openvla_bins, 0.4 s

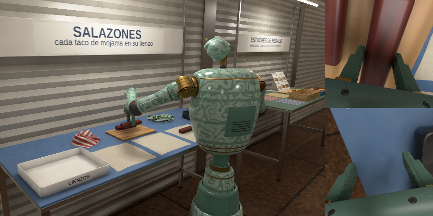R 446 70 2039, -2 97 23, -70 -18 70, 72. L -222 107 1908, -3 97 24, 69 20 -70, 44. Base. Camera 643, 2 -97 -24

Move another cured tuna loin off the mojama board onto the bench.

128 128 128 128 128 128 167 128 141 82 128 128 128 94 128 128 128
